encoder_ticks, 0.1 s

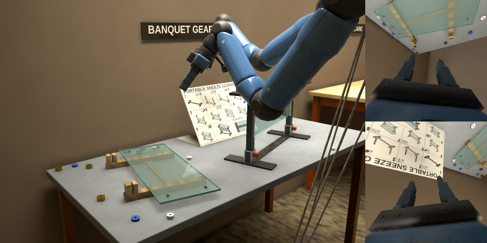R joints 38 53 76 15 -113 -30, 616 -566 384, 34 3 -94, 0 100 3, 53. L joints -41 33 105 -32 -113 39, 558 -57 362, 56 16 -81, -29 96 -1, 53. Torso joints 670. Base. Camera 160 1043 532, 34 -91 -25, -94 -34 -2
2477,2650,2910,2213,761,1707,53,1581,2425,3245,1684,760,2487,53,670,0,0,2048

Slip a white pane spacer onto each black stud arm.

2477,2649,2915,2214,758,1707,53,1580,2423,3249,1683,759,2486,53,670,24,-7,2130
